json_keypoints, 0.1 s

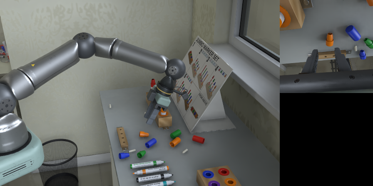R 519 -196 76, -39 23 -89, -51 -86 -1, 35. Base. Camera -209 -1051 763, 56 69 -46, 77 -64 -2
{"arm": {"points": [565.5, -224.5, 183.5, 533.1, -172.7, 76.6, 505.3, -220.2, 76.2]}, "base": [0.0, 0.0, 0.000]}

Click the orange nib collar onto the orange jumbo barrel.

{"arm": {"points": [558.5, -239.8, 155.2, 526.6, -181.8, 51.4, 493.8, -226.0, 51.3]}, "base": [-0.1, 0.1, 0.000]}
